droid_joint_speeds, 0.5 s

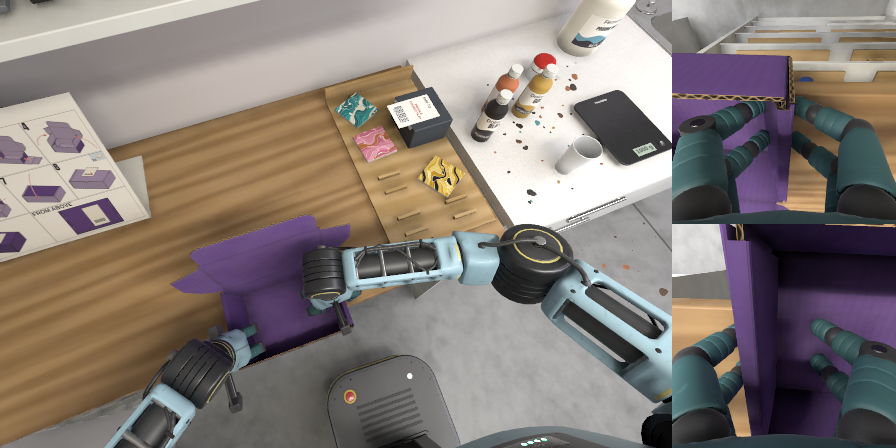R joints 68 -9 -90 70 67 -90 -16, 402 111 919, 1 -7 -100, -10 99 -7, 48, tips 18 -33 131, 19 31 131, -19 34 131, -19 -33 131. L joints 53 90 -78 133 63 -62 -38, 362 320 939, 21 -2 -98, -5 100 -3, 17, tips 19 12 128, 19 -22 130, -19 -19 130, -19 11 128. Torso joints 783. Base. Camera 276 148 1638, 37 -12 -92, -29 -96 1

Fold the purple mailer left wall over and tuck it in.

[0.00, 0.00, 0.00, 0.00, 0.00, 0.00, 0.00, 0.49, 0.000, 0.000, 0.000, 0.000, 0.008, 0.000, 0.000, 0.000, 0.000, 0.000, 0.002, 0.000, 0.02, -0.03, 0.03, 0.03, -0.03, -0.11, 0.06, 1.00, 0.000, -0.007, -0.004, 0.000, 0.011, -0.006, 0.000, 0.012, -0.007, 0.000, -0.011, -0.007, 0.000, 0.000, 0.000, 0.000]
